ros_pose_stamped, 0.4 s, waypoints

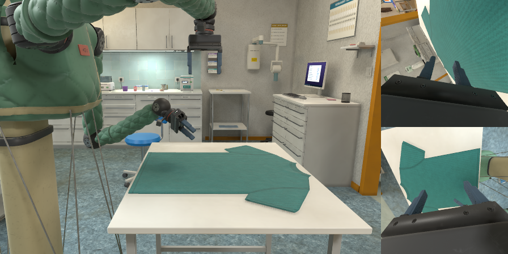R 611 -146 1218, 1 -10 -100, -100 -6 0, 90. L 570 76 940, 70 -50 -50, -8 65 -76, 44. Base. Camera 561 -1174 1228, 0 98 -20, 100 0 0
right_pose: {position: {x: 0.6111, y: -0.1460, z: 1.2183}, orientation: {x: 0.729, y: -0.683, z: 0.036, w: 0.033}}
right_gripper: {position: 0.0900}
left_pose: {position: {x: 0.5698, y: 0.0756, z: 0.9405}, orientation: {x: -0.192, y: 0.845, z: -0.373, w: 0.330}}
left_gripper: {position: 0.0439}
base: {forward: 0.0000, left: 0.0000, turn_left: 0.000}

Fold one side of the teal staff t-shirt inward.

right_pose: {position: {x: 0.6499, y: -0.1750, z: 1.1802}, orientation: {x: 0.726, y: -0.686, z: 0.030, w: 0.029}}
right_gripper: {position: 0.0840}
left_pose: {position: {x: 0.5544, y: 0.0359, z: 0.9377}, orientation: {x: -0.122, y: 0.904, z: -0.269, w: 0.310}}
base: {forward: 0.0001, left: 0.0000, turn_left: 0.000}
